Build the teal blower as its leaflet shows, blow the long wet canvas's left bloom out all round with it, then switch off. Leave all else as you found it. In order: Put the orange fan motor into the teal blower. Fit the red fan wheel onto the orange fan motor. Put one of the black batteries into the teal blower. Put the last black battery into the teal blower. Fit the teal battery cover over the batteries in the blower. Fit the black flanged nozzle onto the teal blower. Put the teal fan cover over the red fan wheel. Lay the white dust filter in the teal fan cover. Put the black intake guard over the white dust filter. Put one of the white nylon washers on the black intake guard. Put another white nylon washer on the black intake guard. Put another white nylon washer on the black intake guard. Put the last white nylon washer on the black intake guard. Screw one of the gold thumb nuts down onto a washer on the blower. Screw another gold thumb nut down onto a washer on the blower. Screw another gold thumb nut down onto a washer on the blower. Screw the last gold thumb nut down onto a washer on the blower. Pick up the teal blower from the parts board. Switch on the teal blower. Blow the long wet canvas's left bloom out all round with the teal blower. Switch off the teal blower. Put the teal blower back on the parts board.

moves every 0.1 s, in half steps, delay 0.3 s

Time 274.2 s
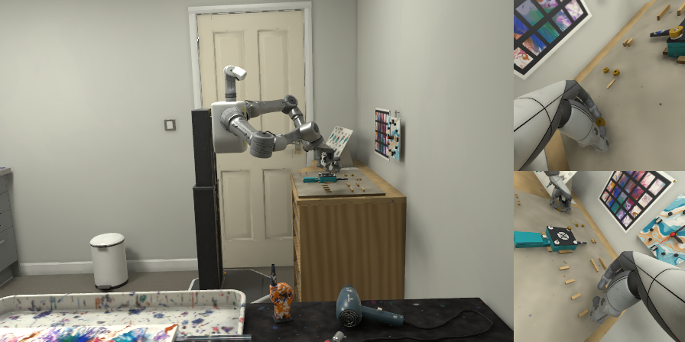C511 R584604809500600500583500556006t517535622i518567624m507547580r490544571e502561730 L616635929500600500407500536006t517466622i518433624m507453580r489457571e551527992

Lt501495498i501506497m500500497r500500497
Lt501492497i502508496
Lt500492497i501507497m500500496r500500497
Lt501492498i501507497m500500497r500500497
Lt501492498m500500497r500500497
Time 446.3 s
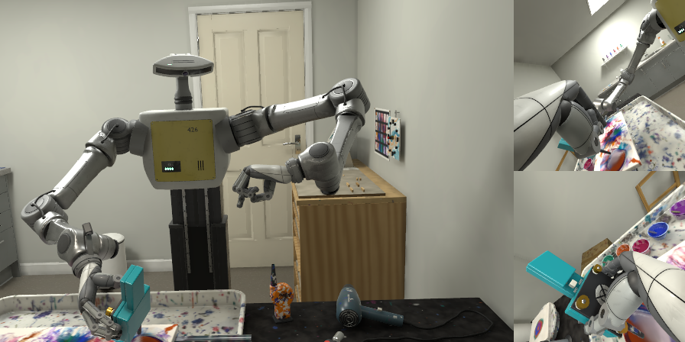C511 R427612466592531479466542416086t510501634i525604637m507602636r489603632e336588571 L487572522443582500582557499000t523452586i519448635m507453580r489457571e570511590

R509492508493496511500t497557490e508492491
R510494509493496511500t497557490
R508492510491496511500t497557490
R508492510491496511500t497557490
R508492512491496510500t497557490
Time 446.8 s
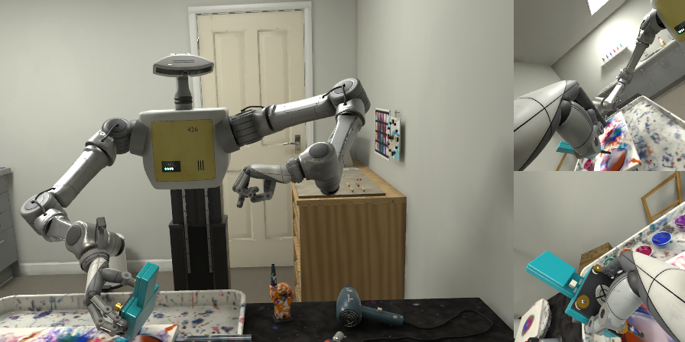C511 R431612468589541480465533412086t510501634i525604637m507602636r489603632e337586569 L487572522443582500582557499000t523452586i519448635m507453580r489457571e570511590

R508492512490494508500t497557490
R506494513490494508500t497557490
R505494513490496508500t497557490
R505494513487496506500t497557490
R505492513487496506500t497557490
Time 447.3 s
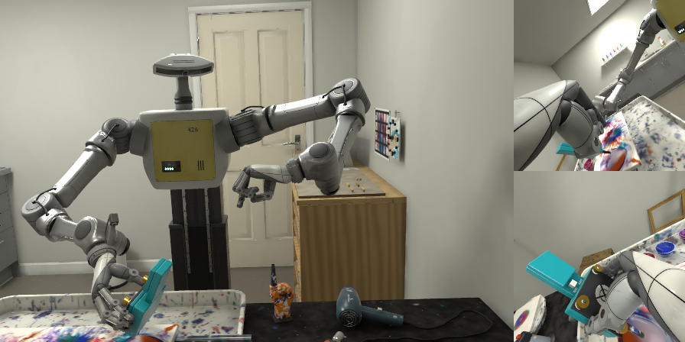C511 R433611470585548480466522408086t510501634i525604637m507602636r489603632e337586568 L487572522443582500582557499000t523452586i519448635m507453580r489457571e570511590

R505494513489496506500t497557490
R503494514489496504500t497557490
R503494516486496503500t497557490
R503492516486496503500t497557490
R501494515488496502500t497557490
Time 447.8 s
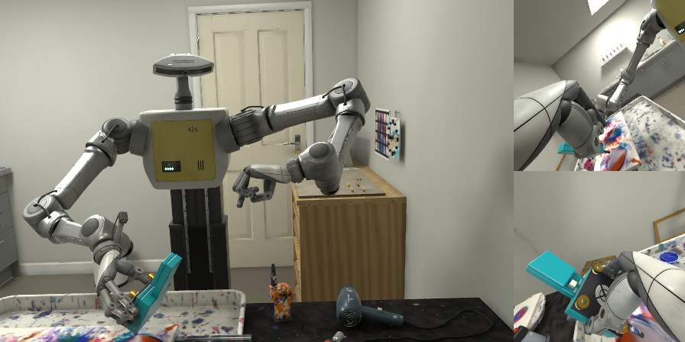C511 R435610473583552478468510406086t510501634i525604637m507602636r489603632e338588570 L487572522443582500582557499000t523452586i519448635m507453580r489457571e570511590

R500492513488496502500t497557490
R499494515487496500500t497557490
R499494515487496498500t497557490e501518515
R499494515487496498500t497557490e501518515
R496494514487496498500t497557490e503520516
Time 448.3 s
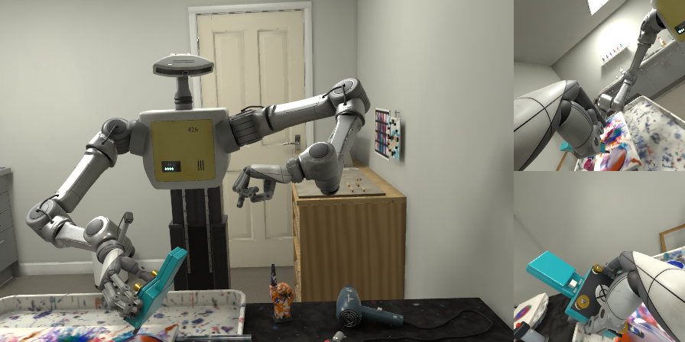C511 R436609476582551474472497404086t510501634i525604637m507602636r489603632e337593574 L487572522443582500582557499000t523452586i519448635m507453580r489457571e570511590

R496494514487496498500t497557490i500479502e506524519
R496496514487496498500t497557490e507526521
R496494514488498496500t497557490e509526520
R494494515487498494500t497557490
R494494513487496494500t497557490
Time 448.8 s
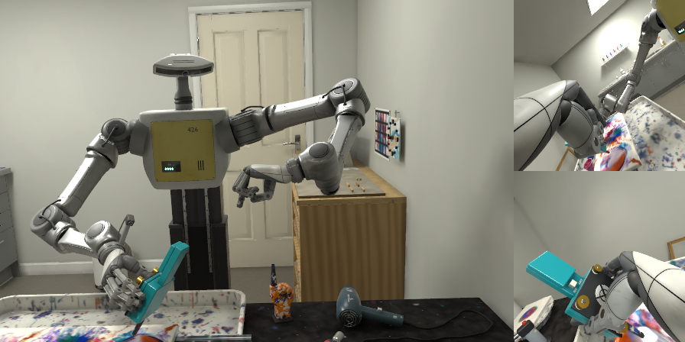C511 R436609479583547471475485404086t510501634i526604637m507602636r489603632e337599579 L487572522443582500582557499000t523452586i519448635m507453580r489457571e570511590

R492496513487496494500t497557490
R492496513489496493500t497557490
R492496513489496493500t497557490
R493496511489498493500t497557490
R493496511489498491500t497557490
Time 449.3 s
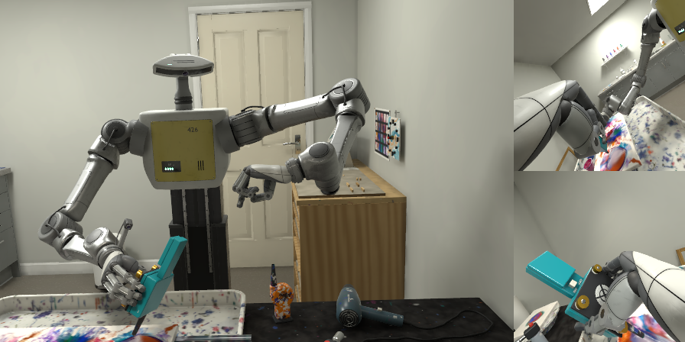C511 R435608482586540469477475406086t510501634i526603637m507602636r490603632e339606586 L487572522443582500582557499000t523452586i519448635m507453580r489457571e570511590

R492496509t497557490
Rt497557490
Rt497557490
Rt497557490r501491500
Rt497557490
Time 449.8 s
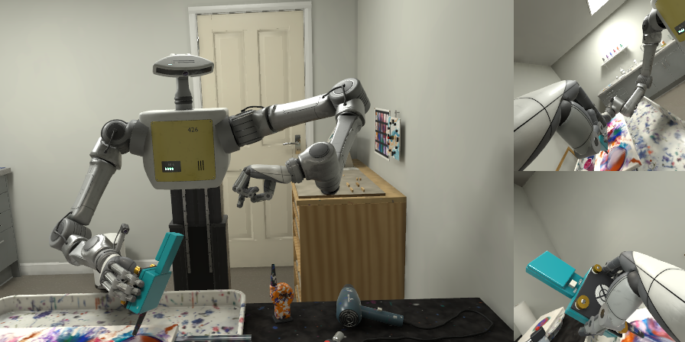C511 R433607484589533468478469408086t510501634i526603637m507602636r490603632e343613593 L487572522443582500582557499000t523452586i519448635m507453580r489457571e570511590

R497496503499500498500t497557490
R494496506494498496500t498557490
R491496510491498492500t498557490r500490501
R491496510490498491500t498557490i498479502
R491496510492496490500t498557490
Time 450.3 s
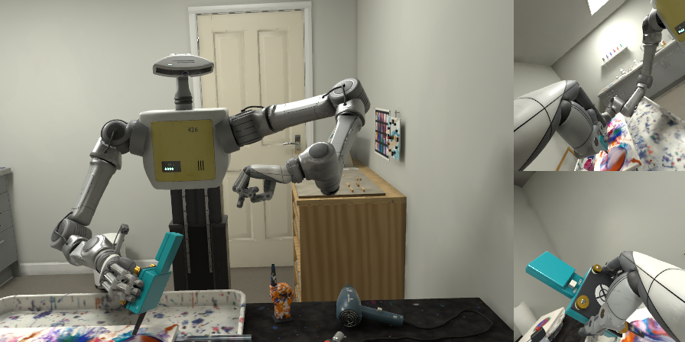C511 R433607484589532468478469408086t510501634i526603637m507602636r490603632e343614593 L487572522443582500582557499000t523452586i519448635m507453580r489457571e570511590

R491496510492496490500t498557490
R488498508494498487500t498557490r500491501
R487496506494498487500t498557490
R487498506494498489500t498557490
R489496506494498489500t498557490
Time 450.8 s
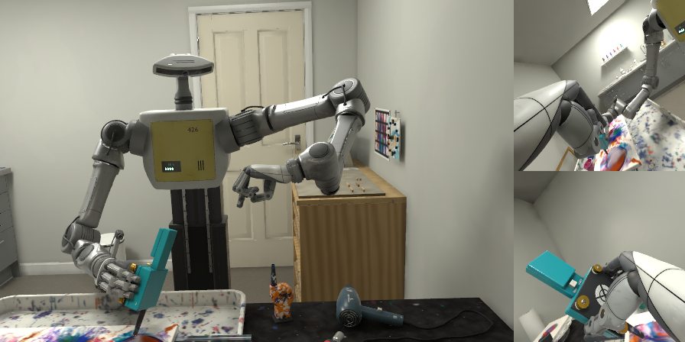C511 R431607486592522468478463410086t510501634i526603637m507602636r490603632e348619599 L487572522443582500582557499000t523452586i519448635m507453580r489457571e570511590

R489498506495498487500t498557490
R487498506495498487500t498557490
R487498506496498489500t498557490
R487498505498498488500t498557490
R489498504498498488500t498557490
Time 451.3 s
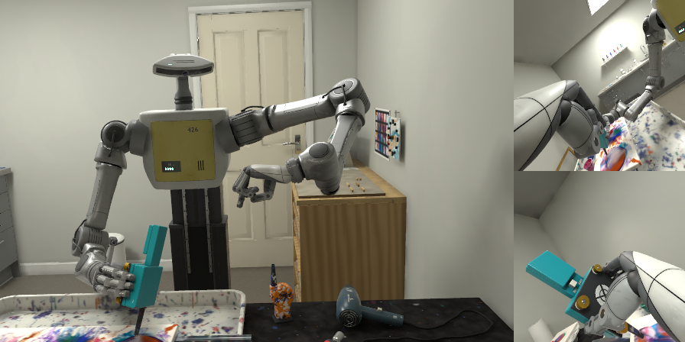C511 R428606487595509470475461411086t510501634i526603637m507602636r490603632e355623604 L487572522443582500582557499000t523452586i519448635m507453580r489457571e570511590

R488498502498498488500t498557490
R488500502500498487500t498557490
R488500502500498487500t498557490
R490498501500498487500t498557490
R490498501500498487500t498557490
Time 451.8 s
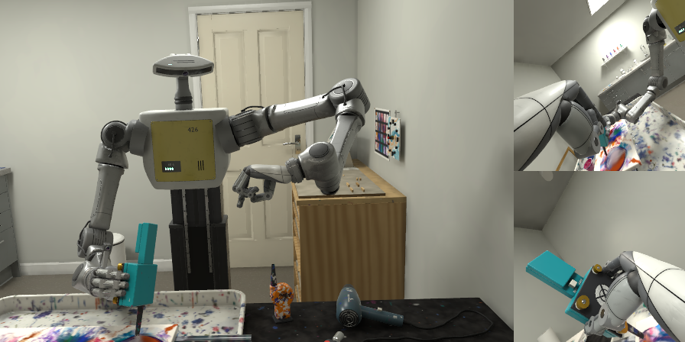C511 R425606487596497472473463411086t510501634i526603637m507602636r490603632e358625606 L487572522443582500582557499000t523452586i519448635m507453580r489457571e570511590

R489498499502498489500t498557490
R489498499502498489500t498557490
R489498499502498489500t498557490e515500493
R489500499502498489500t498557490
R489500499504498488500t498557490
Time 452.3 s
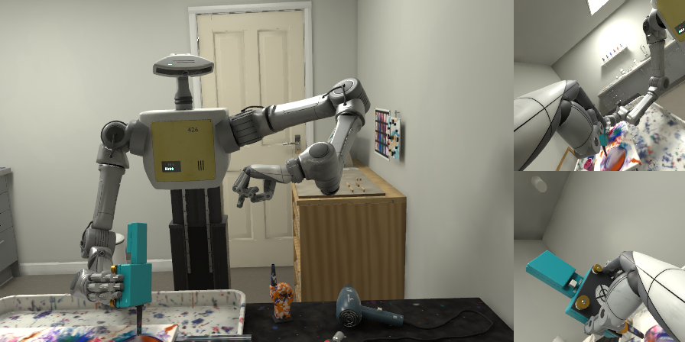C511 R423606487596488473471467410086t510501634i526604637m507602636r490603632e360625606 L487572522443582500582557499000t523452586i519448635m507453580r489457571e570511590

R490500497504498488500t498557490
R490498497505498490500t498557490
R490498497505498490500t498557490
R490500497505498490500t498557490
R492500496506498492500t498557490
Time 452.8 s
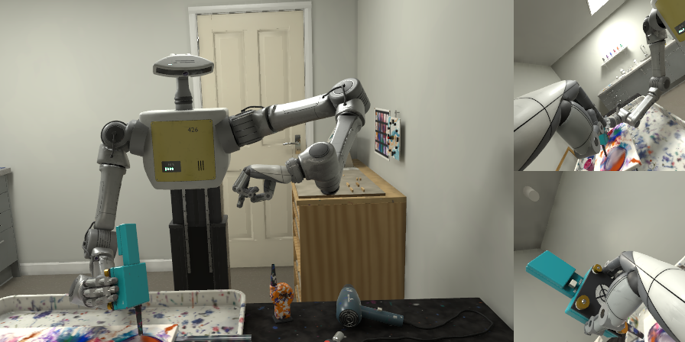C511 R420606486594478475469474409086t510501634i526604637m507602636r490603632e362625605 L487572522443582500582557499000t523452586i519448635m507453580r489457571e570511590

R492498496508498491500t498557490
R492498496508498491500t498557490
R492500496508498491500t498557490
R492500496508498491500t498557490
R494498496508500493500t498557490
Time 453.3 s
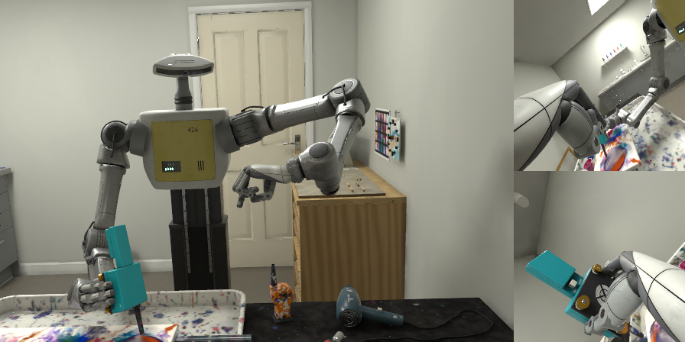C511 R418607484593471475469481407086t510501634i526604637m507602636r490603632e362625605 L487572522443582500582557499000t523452586i519448635m507453580r489457571e570511590

R494498496508500493500t498557490
R494500496508498493500t498557490
R494500496511498494500t498557490
R496500495511498494500t499557490
R497498497509498495500t499557490
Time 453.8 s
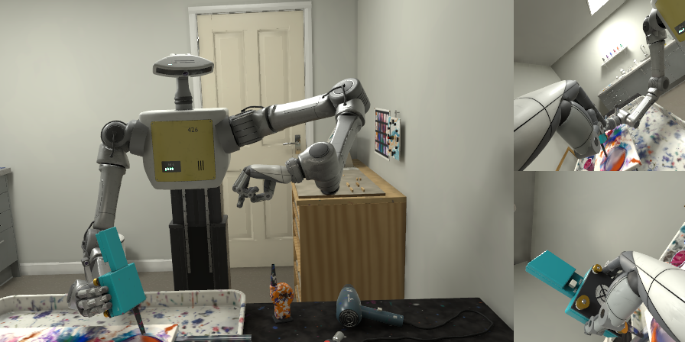C511 R417608482590466474470492405086t510501634i526604637m507602636r490603632e362624604 L487572522443582500582557499000t523452586i519448635m507453580r489457571e570511590

R496498495509498495500t499557490
R496498495511498496500t499557490
R496500495511498496500t499557490
R496500495509498497500t499557490
R496500495509498497500t499557490
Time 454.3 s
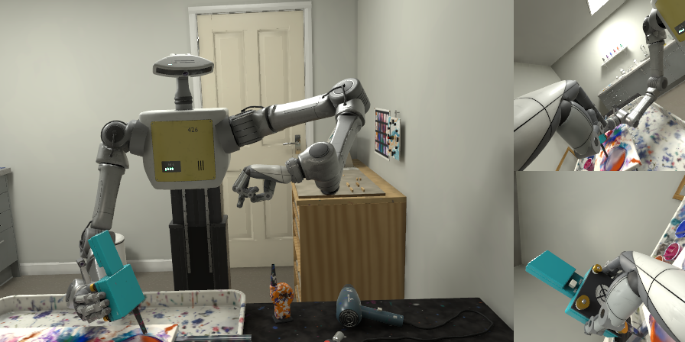C511 R416608480589464472471502404086t510501634i526604637m507602636r490603632e360624603 L487572522443582500582557499000t523452586i519448635m507453580r489457571e570511590

R498498494510498499500t499557490
R499498496510498499500t499557490
R499498496510500499500t499557490
R499498496510498499500t499557490
R499498496511498501500t499557490
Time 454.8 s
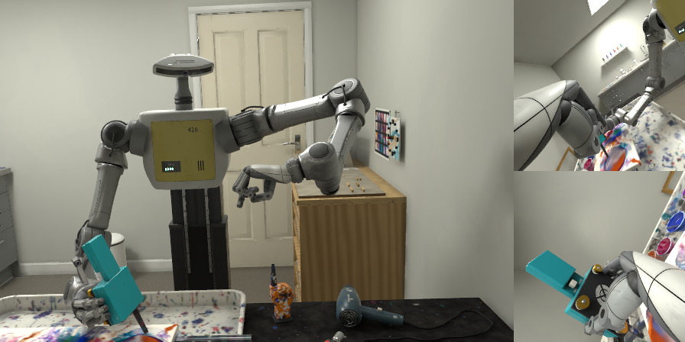C511 R416609478589465471473512404086t510501634i526604637m507602636r490603632e357623602 L487572522443582500582557499000t523452586i519448635m507453580r489457571e570511590

R498498494511498501500t499557490
R498498494511498501500t499557490
R501498496511498502500t499557490
R501498497511498502500t499557490i499479502
R501498496510498503500t499557490
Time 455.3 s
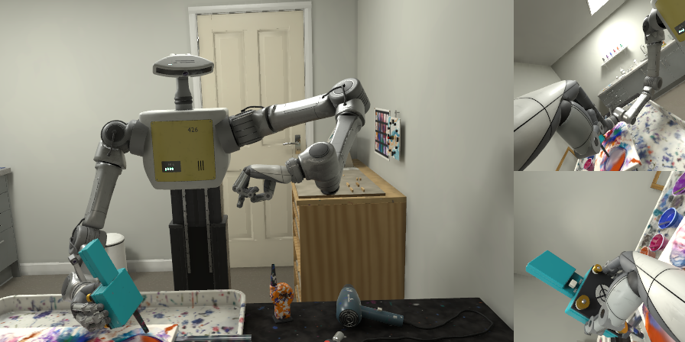C511 R416610476589468468475522406086t510501634i526604637m507602636r490603632e354621600 L487572522443582500582557499000t523452586i519448635m507453580r489457571e570511590

R501496496510498503500t499557490
R501496496510498503500t499557490
R501498497510498503500t499557490
R501498497510498505500t499557490
R501496496510498505500t499557490
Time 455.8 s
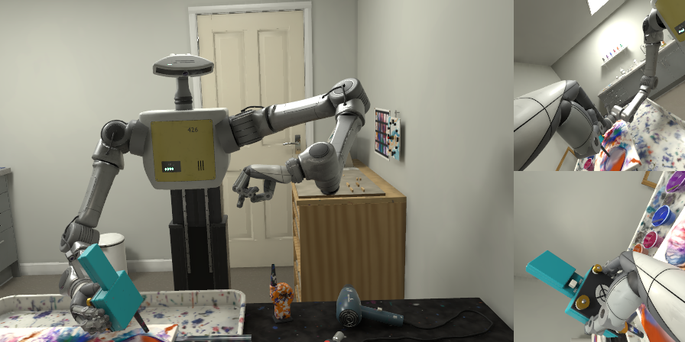C511 R416610474590473467476531408086t510501634i526604637m507602636r490603632e348618597 L487572522443582500582557499000t523452586i519448635m507453580r489457571e570511590

R503496497508498506500t499557490
R503498497508496506500t499557490
R501498497508496506500t499557490
R501498497508498506500t499557490
R501496497506498506500t499557490
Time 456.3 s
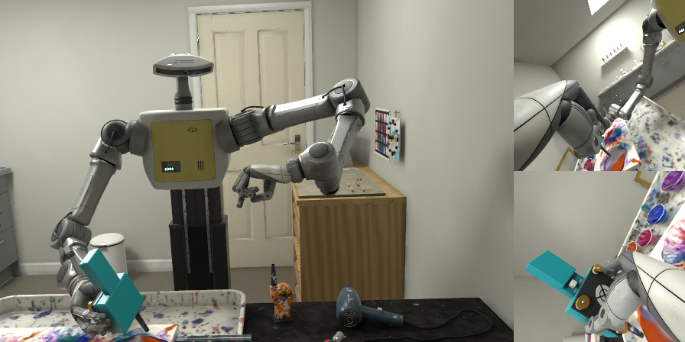C511 R418611473592480467476539411086t510501634i526604637m507602636r490603632e343614593 L487572522443582500582557499000t523452586i519448635m507453580r489457571e570511590

R504496499507498508500t499557490
R504496499507498508500t499557490e490480482
Rt499557490
Rt499557490
Rt499557490
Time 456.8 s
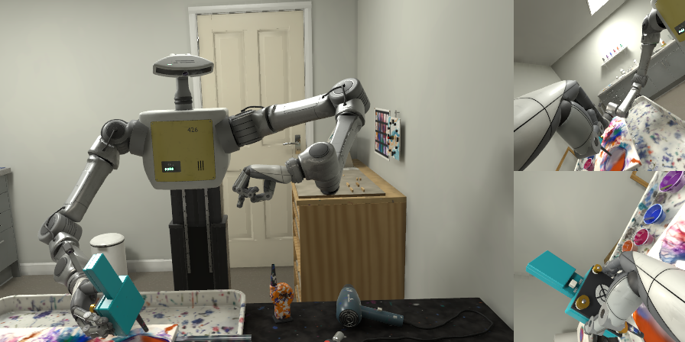C511 R419611471594489467475544414086t510501634i526604637m507602636r490603632e337607588 L487572522443582500582557499000t523452586i519448635m507453580r489457571e570511590

Rt499557490
Rt499557490
R501496502503498503500t499557490
R504496499506498506500t499557490
R503496497507498508500t499557490
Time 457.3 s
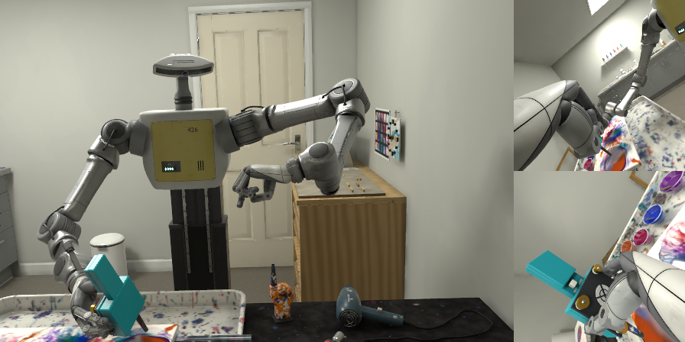C511 R419612471594490468475545414086t510501634i526604637m507602636r490603632e337607588 L487572522443582500582557499000t523452586i519448635m507453580r489457571e570511590

R504496499505496509500t499557490
R504496499505496509500t499557490
R504496501505498509500t499557490
R504496501503498509500t499557490r500491500
R503494501503498509500t499557490
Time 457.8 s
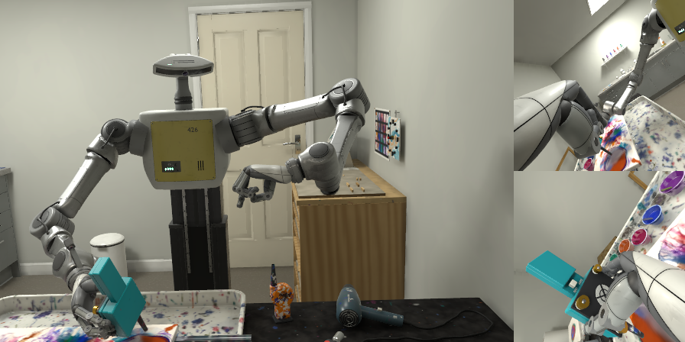C511 R420612470595498470474548416086t510501634i526604637m507602636r490603632e334601584 L487572522443582500582557499000t523452586i519448635m507453580r489457571e570511590

R504494501503496509500t499557490
R504496501503496509500t499557490
R504496501503498509500t499557490r500490501
R503496501503498509500t499557490
R505494502501496510500t499557490
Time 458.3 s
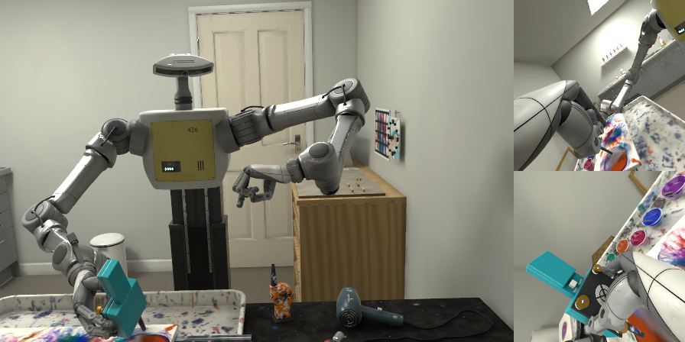C511 R422612470596508472472549417086t510501634i526604637m507602636r490603632e331594578 L487572522443582500582557499000t523452586i519448635m507453580r489457571e570511590

R505494502501496510500t499557490e497468478
R504494501501498510500t499557490r500491501
R503496501501498510500t499557490
R505494502499496509500t499557490
R506494504499496509500t499557490
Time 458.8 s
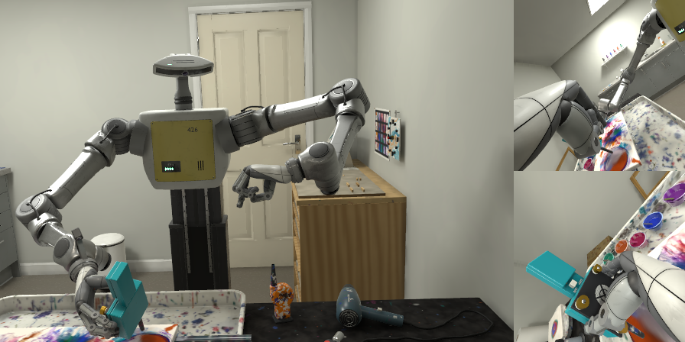C511 R424612469595517475470548418086t510501634i526604637m507602636r489603632e330588574 L487572522443582500582557499000t523452586i519448635m507453580r489457571e570511590

R503494503499498511500t499557490
R503496503499498511500t499557490
R503496503499498509500t499557490
R505494502499496509500t499557490
R506494504497496510500t499557490e503478484
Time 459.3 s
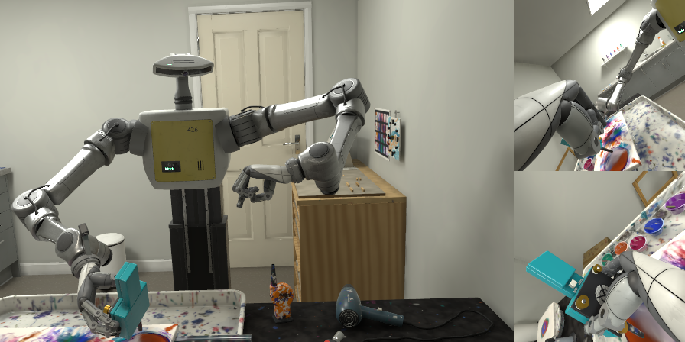C511 R425612469594526477467545417086t510501634i526604637m507602636r489603632e329583571 L487572522443582500582557499000t523452586i519448635m507453580r489457571e570511590

R504492505497498510500t499557490
R504494505497498510500t499557490
R504494505496496508500t499557490
R504494507496496508500t499557490
R504494505496498508500t499557490
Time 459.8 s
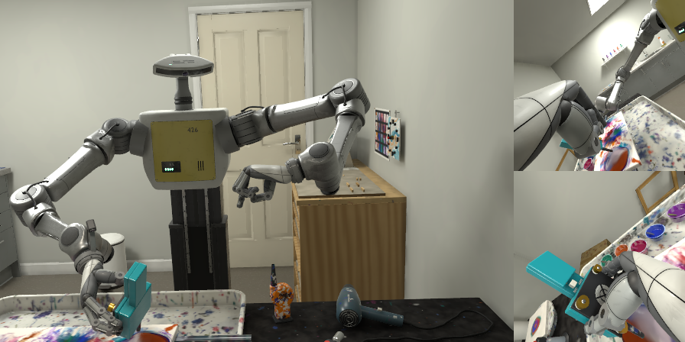C511 R427612470591535479465540415086t510501634i526604637m507602636r489603632e330578568 L487572522443582500582557499000t523452586i519448635m507453580r489457571e570511590

R504494505496498508500t499557490
R504494505494496508500t499557490
R504494505494496508500t499557490
R504494505494498508500t499557490
R503494508494498506500t499557490r501491500
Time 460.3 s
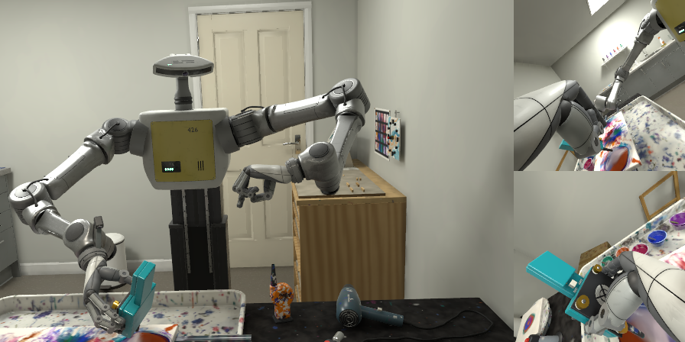C511 R428612470589540480465535413086t510501634i526604637m507602636r489603632e330577567 L487572522443582500582557499000t523452586i519448635m507453580r489457571e570511590

R503494508494496506500t499557490
R503494508494496506500t499557490
R503494508494498506500t499557490
R503494508494498506500t499557490r500490501
R503494508493496504500t499557490
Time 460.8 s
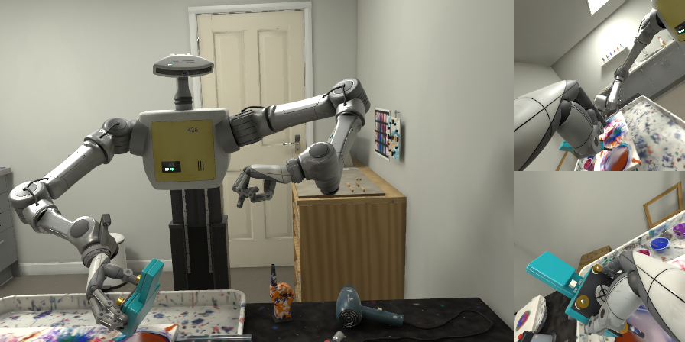C511 R430611471587546480465527410086t510501634i526604637m507602636r490603632e331576566 L487572522443582500582557499000t523452586i519448635m507453580r489457571e570511590

R503494508491496505500t499557490
R502494506491498505500t499557490
R500494506493498504500t499557490r500491501
R501494508493498504500t499557490
R501494508491498503500t499557490
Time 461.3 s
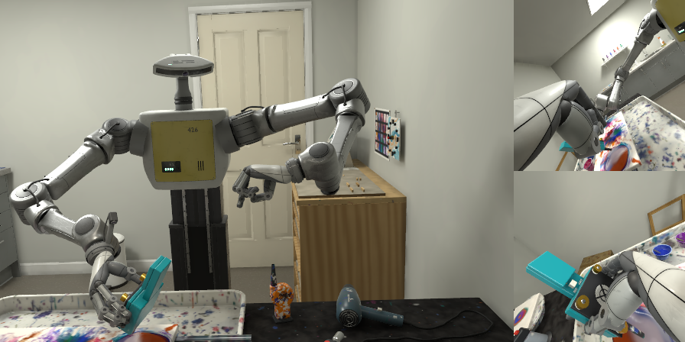C511 R431611473584549479466519408086t510501634i526604637m507602636r490603632e331577566 L487572522443582500582557499000t523452586i519448635m507453580r489457571e570511590

R501494508491496503500t499557490
R499494509492496503500t499557490
R499494509492498503500t499557490e503502501
R501494508490498501500t499557490e503506503
R501494508490496501500t499557490e503510503
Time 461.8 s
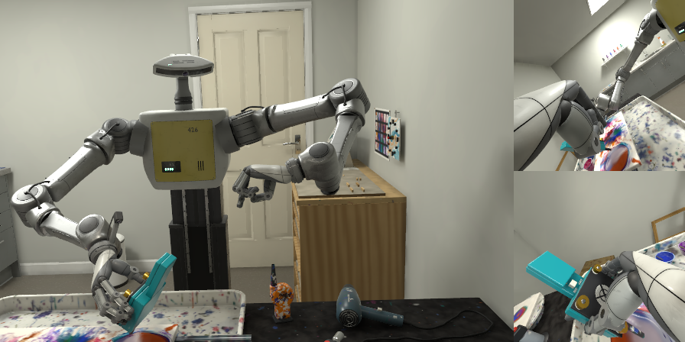C511 R432610474583551478468510406086t510501634i526604637m507602636r490603632e331579567 L487572522443582500582557499000t523452586i519448635m507453580r489457571e570511590

R499496509492496503500t499557490
R498494507492498501500t499557490
R498492507490498501500t499557490
R499494509490498501500t499557490
R499496511491498499500t499557490
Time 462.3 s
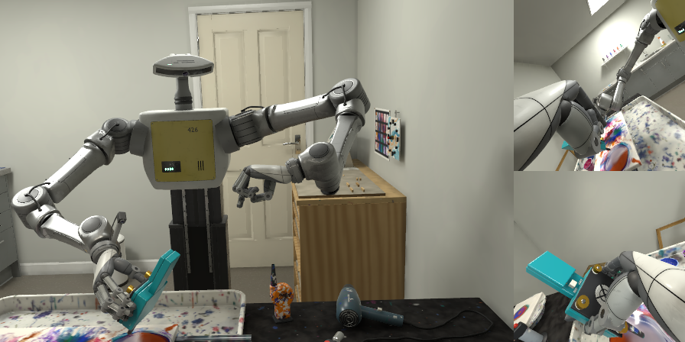C511 R432610475582552476471502404086t510501634i526604637m507602636r490603632e330581569 L487572522443582500582557499000t523452586i519448635m507453580r489457571e570511590

R499494509491496499500t499557490
R499494509491496499500t499557490
R499496509491498499500t499557490
R499496509491498499500t499557490
R496496508491498499500t499557490
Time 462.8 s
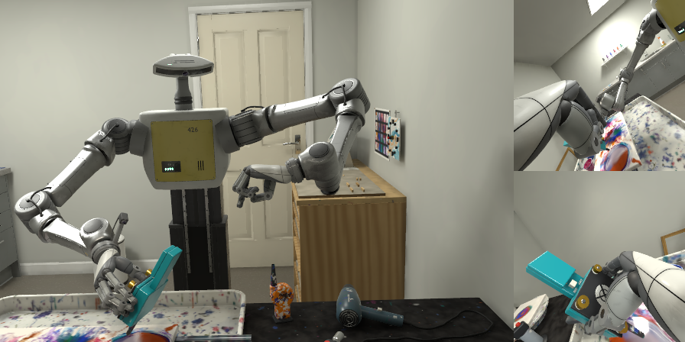C511 R432609477582550473473493404086t510501634i526604637m507602636r490603632e330585572 L487572522443582500582557499000t523452586i519448635m507453580r489457571e570511590

R496494508489498498500t499557490
R496494508490498497500t499557490
R496494508490498497500t499557490
R497496510490496497500t499557490
R496496508490498497500t499557490
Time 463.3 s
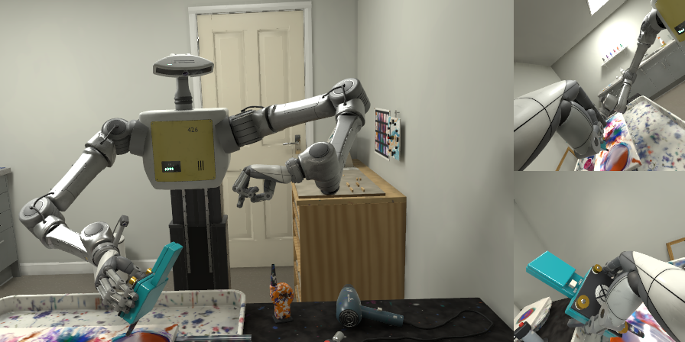C511 R432608478583547471475485404086t510501634i526604637m507602636r490603632e331592577 L487572522443582500582557499000t523452586i519448635m507453580r489457571e570511590

R496496508492498496500t499557490
R496494508492498494500t499557490
R496496508492498496500t499557490
R496496506t499557490
Rt499557490
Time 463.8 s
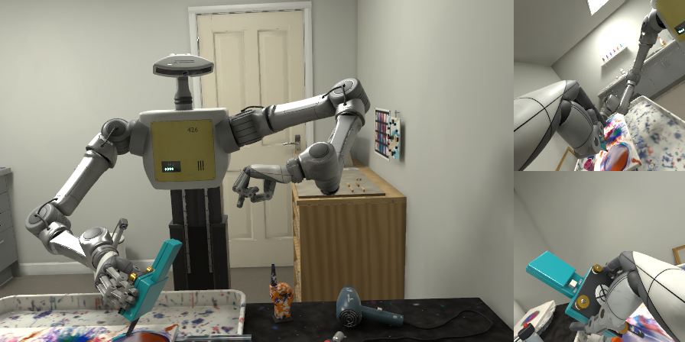C511 R432608480585542469477478405086t510501634i526604637m507602636r490603632e333598580 L487572522443582500582557499000t523452586i519448635m507453580r489457571e570511590

R499496503499500498500t499557490
Rt499557490
Rt499557490
Rt499557490
Rt499557490
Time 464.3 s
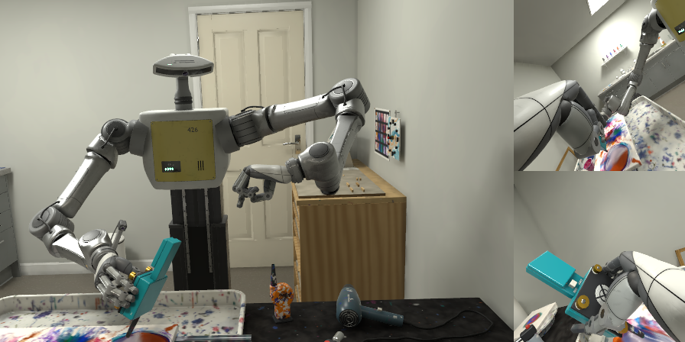C511 R431608480586540469477476406086t510501634i526604637m507602636r490603632e334601583 L487572522443582500582557499000t523452586i519448635m507453580r489457571e570511590

R498496505497500499500t499557490
R496494506495498498500t499557490
R494494506492498496500t499557490
R494496508492498494500t499557490
R494496508492498494500t499557490
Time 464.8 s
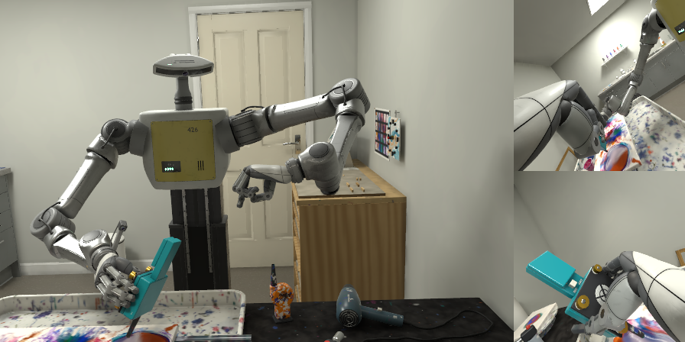C511 R432608480586540468477475406086t510501634i526604637m507602636r490603632e334602584 L487572522443582500582557499000t523452586i519448635m507453580r489457571e570511590

R494498506494498494500t499557490
R494496506493498492500t499557490
R494496506493498492500t499557490
R494496506494498494500t499557490r501491500
R494496506494498494500t499557490
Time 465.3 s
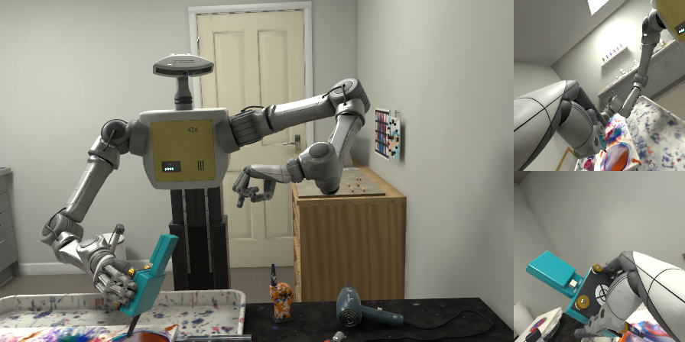C511 R431607481589533468478470407086t510501634i526604637m507602636r490603632e338608589 L487572522443582500582557499000t523452586i519448635m507453580r489457571e570511590

R494498506494498494500t499557490
R494498506493498492500t499557490
R496496506493498492500t499557490r500490501
R493496504495498491500t499557490
R493496504496498493500t499557490
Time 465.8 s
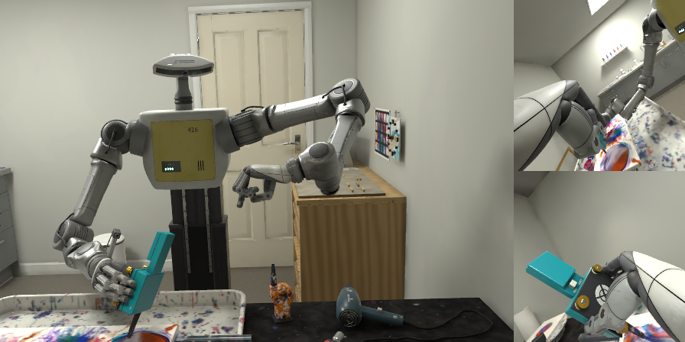C511 R429607482591526468478465409086t510501634i526604637m507602636r490603632e344615595 L487572522443582500582557499000t523452586i519448635m507453580r489457571e570511590

R493498504496500493500t499557490
R493496504495500491500t499557490r500491501
R493496504497498491500t499557490
R493498504497498491500t499557490
R493498504497498491500t499557490
